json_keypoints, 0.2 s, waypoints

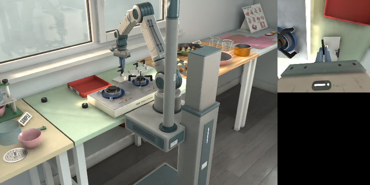R 562 -106 124, 0 0 -100, 98 19 0, 5. Base. Camera -802 1012 795, 66 -61 -44, -69 -73 -1
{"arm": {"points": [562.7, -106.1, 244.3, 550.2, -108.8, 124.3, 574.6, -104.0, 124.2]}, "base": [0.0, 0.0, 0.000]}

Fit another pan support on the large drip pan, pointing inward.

{"arm": {"points": [534.0, -63.7, 260.2, 523.3, -67.4, 140.3, 542.1, -60.7, 140.0]}}
